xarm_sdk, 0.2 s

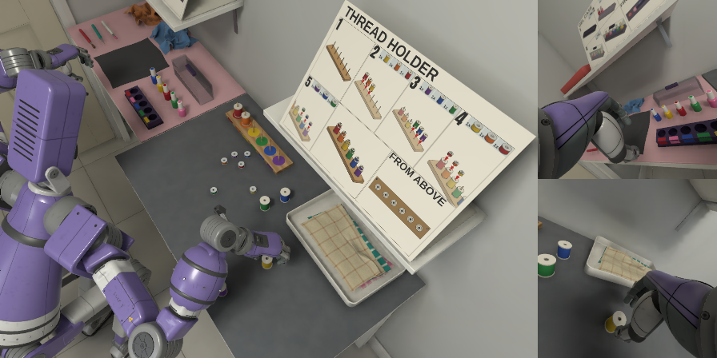R 359 -569 68, 2 -3 -100, 67 -74 4, 44, tips 15 17 124, 21 76 125, 4 76 126, -13 76 122. L 519 245 202, 34 3 -94, -94 -9 -34, 40, tips 15 -19 124, 21 -74 126, 4 -74 125, -13 -74 122. Base. Camera -9 -814 1081, 47 31 -83, 55 -84 0
right.set_servo_cartesian([359.1, -569.3, 68.2, 178.0, 0.0, 41.8])
right.set_gripper_position(387)
right.move_thumb(15.0, 17.4, 124.5)
right.move_index(20.6, 76.0, 125.5)
right.move_middle(4.1, 76.3, 125.6)
right.move_ring(-12.7, 76.2, 121.8)
left.set_servo_cartesian([519.3, 245.2, 201.7, -159.9, 0.0, -84.8])
left.set_gripper_position(354)
left.move_thumb(14.7, -19.2, 124.2)
left.move_index(21.2, -74.1, 125.5)
left.move_middle(4.2, -74.2, 125.1)
left.move_ring(-12.6, -74.4, 122.0)
base.move(0.0, 0.0, 0.0)

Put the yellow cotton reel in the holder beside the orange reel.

right.set_servo_cartesian([360.0, -568.8, 66.2, 177.9, 0.0, 41.9])
right.set_gripper_position(386)
right.move_thumb(15.1, 17.7, 124.5)
right.move_index(20.5, 76.2, 125.5)
right.move_middle(4.1, 76.4, 125.5)
right.move_ring(-12.6, 76.3, 121.8)
left.set_gripper_position(352)
left.move_thumb(14.8, -19.6, 124.2)
left.move_index(21.1, -73.4, 125.5)
left.move_middle(4.2, -73.5, 125.0)
left.move_ring(-12.6, -74.1, 122.0)
base.move(-0.1, -0.1, 0.0)
